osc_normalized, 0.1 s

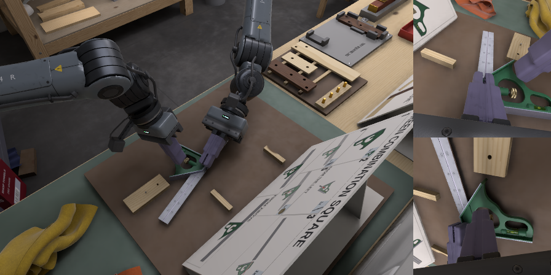R 507 -59 54, 39 19 -90, -88 -21 -42, 0. L 553 -13 41, 25 -88 -41, -96 -27 0, 2. Base. Camera 850 -277 622, -47 42 -78, 68 73 -1

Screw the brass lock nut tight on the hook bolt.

[0.004, -0.008, -0.004, 0.000, 0.000, 0.000, 1.00, -0.006, -0.014, 0.000, 0.000, 0.000, 0.000, 1.00, 0.000, 0.000, 0.000]
